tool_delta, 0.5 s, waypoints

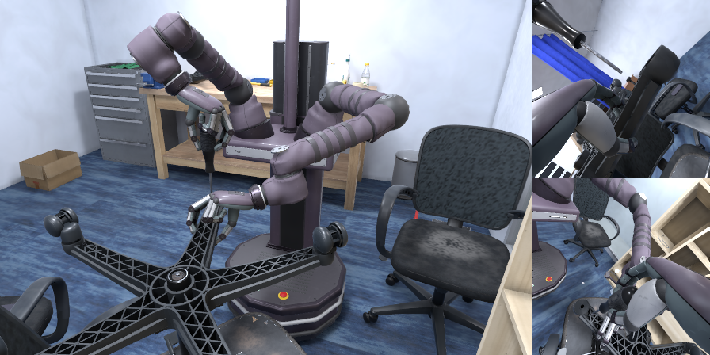R -145 280 822, 0 100 0, 100 0 6, 27, tips 15 20 140, 23 61 141, 6 63 140, -9 36 57, -23 36 52. L -157 486 741, -58 77 -27, 81 57 -10, 44, tips 16 -8 140, 23 -66 141, 6 -69 141, -9 -36 58, -23 -36 52. Camera 1370, 0 41 91, 100 0 0

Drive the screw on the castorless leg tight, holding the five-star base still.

R497499511500500500485t504533490i498483494m500483493r500500500l500500500 L499500500500499501486t501468494i498517494m500516494r500500500l500500500
